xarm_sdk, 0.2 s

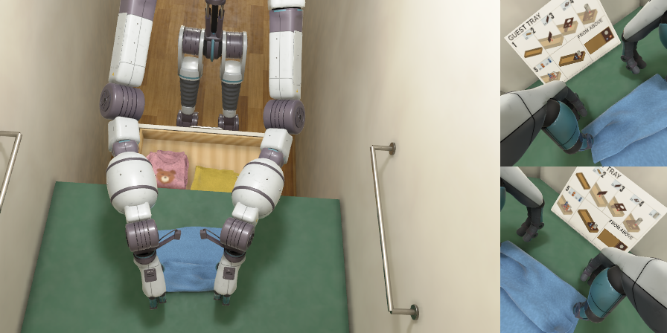R 907 -115 860, -11 -1 -99, 98 17 -11, 52, tips 21 22 153, 30 94 155, 6 94 154. L 890 88 862, -13 0 -99, -99 4 13, 42, tips 21 -27 153, 30 -89 154, 6 -89 154. Base. Camera 1249 18 2385, -46 9 -88, -2 99 11
right.set_servo_cartesian([907.0, -115.3, 859.6, -173.6, -0.7, 100.0])
right.set_gripper_position(369)
right.move_thumb(21.0, 22.0, 153.3)
right.move_index(30.2, 94.3, 154.7)
right.move_middle(5.8, 93.8, 154.1)
left.set_servo_cartesian([890.0, 88.0, 861.6, 172.8, -0.5, -92.1])
left.set_gripper_position(299)
left.move_thumb(21.4, -26.8, 153.4)
left.move_index(29.9, -88.9, 154.4)
left.move_middle(5.9, -89.3, 154.2)
base.move(0.0, 0.0, 0.0)

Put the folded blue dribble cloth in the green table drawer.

right.set_servo_cartesian([906.3, -114.3, 847.5, -177.6, -0.2, 100.0])
right.set_gripper_position(371)
right.move_thumb(21.1, 21.7, 153.4)
right.move_index(30.2, 94.4, 154.7)
right.move_middle(5.8, 93.9, 154.1)
left.set_servo_cartesian([888.3, 87.9, 852.5, 176.7, -0.1, -92.1])
left.set_gripper_position(303)
left.move_thumb(21.6, -26.3, 153.4)
left.move_index(29.8, -89.0, 154.3)
left.move_middle(5.9, -89.4, 154.2)
base.move(0.0, 0.1, 0.0)
